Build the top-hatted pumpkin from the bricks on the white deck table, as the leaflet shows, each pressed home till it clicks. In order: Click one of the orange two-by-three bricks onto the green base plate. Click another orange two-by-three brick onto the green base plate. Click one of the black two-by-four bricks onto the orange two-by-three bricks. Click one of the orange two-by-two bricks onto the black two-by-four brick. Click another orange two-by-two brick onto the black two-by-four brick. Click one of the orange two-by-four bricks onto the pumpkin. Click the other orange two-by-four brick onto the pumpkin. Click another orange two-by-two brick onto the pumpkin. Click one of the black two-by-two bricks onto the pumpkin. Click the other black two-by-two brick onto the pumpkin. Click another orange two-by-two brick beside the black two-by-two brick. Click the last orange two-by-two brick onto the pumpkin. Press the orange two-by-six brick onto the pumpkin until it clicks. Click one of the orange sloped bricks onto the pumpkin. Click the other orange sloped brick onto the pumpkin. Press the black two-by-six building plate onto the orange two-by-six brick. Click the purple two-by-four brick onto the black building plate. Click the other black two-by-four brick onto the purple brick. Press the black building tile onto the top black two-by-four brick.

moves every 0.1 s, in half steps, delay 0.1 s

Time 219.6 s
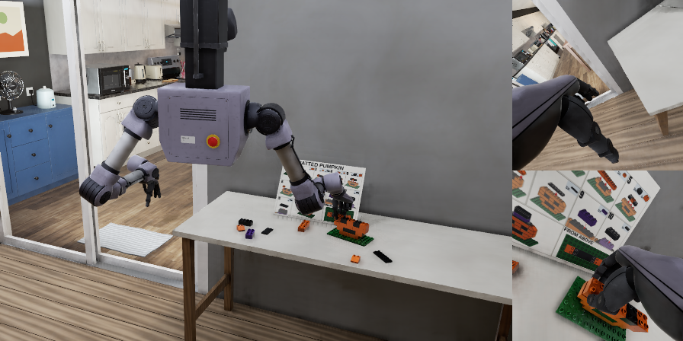C517 R602708754500600500562500578025t514526624i522566625m505566625r488543556l472540551e554654660 L387693753500600500482500402096t515512623i526395624m505394625r484394622l460398603e359646651

R498516496
R497520493
R495520492497502501500
R495518492
hold
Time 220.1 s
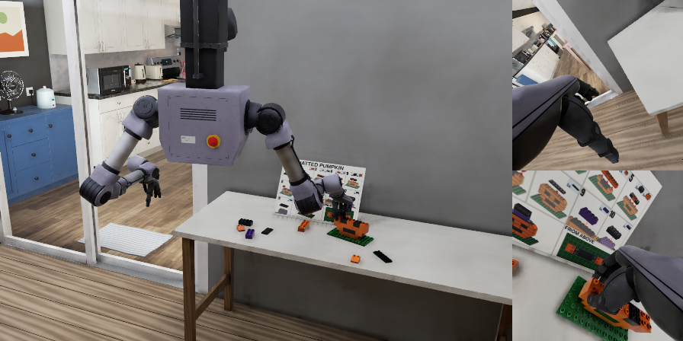C517 R602709754501600500563499578025t514526624i522566625m505566625r488543556l472540551e553654660 L387693753500600500482500402096t515512623i526395624m505394625r484394622l460398603e359646651

hold
R499508495499500502500t502518495i499491497m500491497
R501500498t500499500i500499500m500499500
R501500498500500500500i500501500m500501500
hold
Rt500501500i500501500m500501500
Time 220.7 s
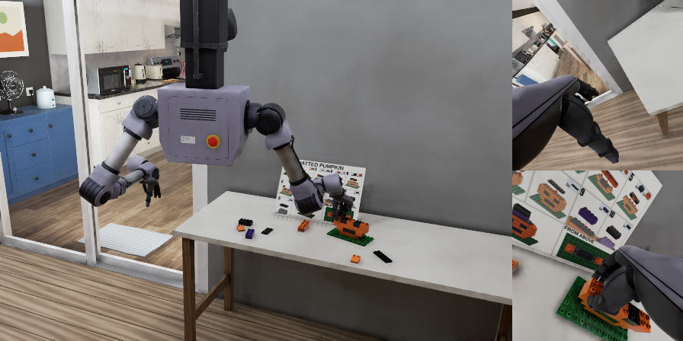C517 R602709754500600500563500578029t514523624i522567626m505567626r488543556l472540551e554654660 L387693753500600500482500402096t515512623i526395624m505394625r484394622l460398603e359646651

R500500500t500500499i500501500m500501500
Rt500496500i500505500m500505500
Rt500493500i501508500m500509500r500498504l500499504
Rm500507500r500497507l501497505
Rl501498506
Rt501500501r500499505l500499504
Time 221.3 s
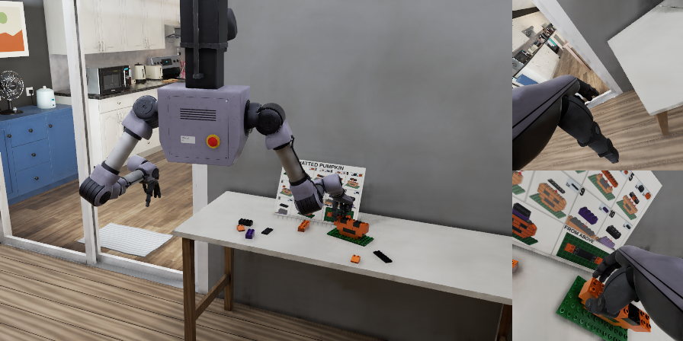C517 R602709754501600500563500578043t514517624i523575626m505576626r488541560l473539554e554654660 L387693753500600500482500402096t515512623i526395624m505394625r484394622l460398603e359646651

Rr500500503l500500503
Rt501501500r500500503l500500502
hold
Rl500500501
hold
R500498500
R500486500500502500500
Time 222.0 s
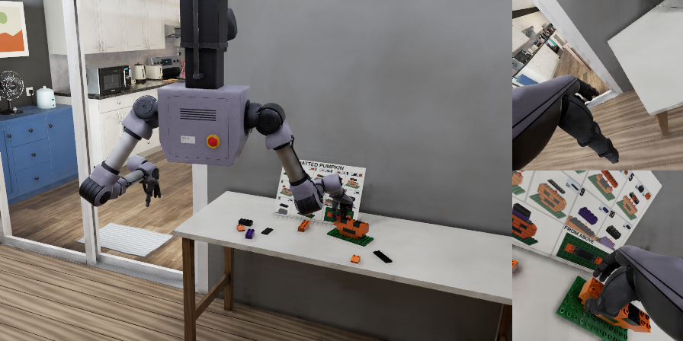C517 R602709754501600500563500578044t515517624i523576626m505576626r489540566l473538559e554654660 L387693753500600500482500402096t515512623i526395624m505394625r484394622l460398603e359646651

R497472501500506500500
R492460502500514500500
R484460504500524500500
R466474510500536500500
R450490517500546500500
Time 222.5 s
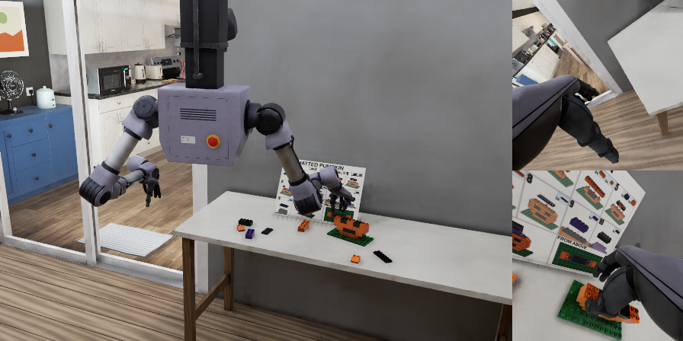C517 R600701754501600500573499568044t515517624i523576626m505576626r489540566l473538559e553655660 L387693753500600500482500402096t515512623i526395624m505394625r484394622l460398603e359646651

R436508522500556500500
R427524524499564502500
R420534525499568502500
R420536525500570500500
R423538524498568499500
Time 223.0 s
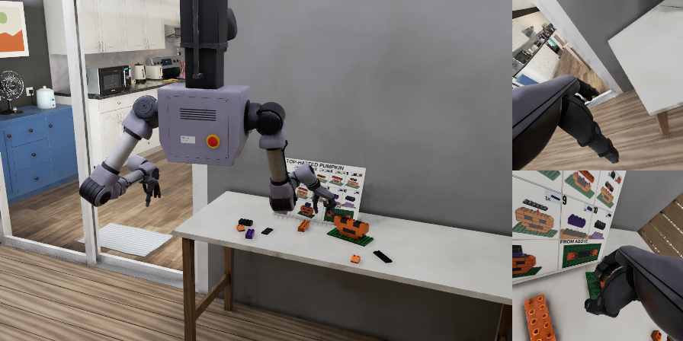C517 R582705760499600500598500519044t515517624i523576626m505576626r489540566l473538559e531660676 L387693753500600500482500402096t515512623i526395624m505394625r484394622l460398603e359646651

R426538523498566499500
R439532520500556500500
R451526515500546500500
R466518510500530500500
R480510507500518500500
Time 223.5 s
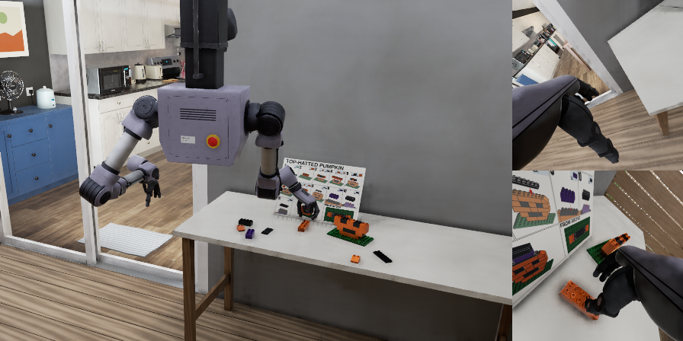C517 R565714765500600500595500467044t515517624i523576626m505576626r489540566l473538559e517654695 L387693753500600500482500402096t515512623i526395624m505394625r484394622l460398603e359646651

R492504502
R498500499499502502500
hold
R502500501
hold
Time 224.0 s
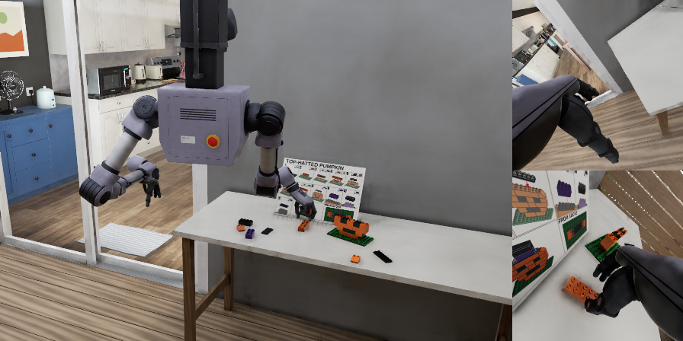C517 R563714766500600500593500463044t515517624i523576626m505576626r489540566l473538559e516653698 L387693753500600500482500402096t515512623i526395624m505394625r484394622l460398603e359646651

R500504500
R501516498
R501530498
R500536500
R500536500t500502500i500498500m500498500
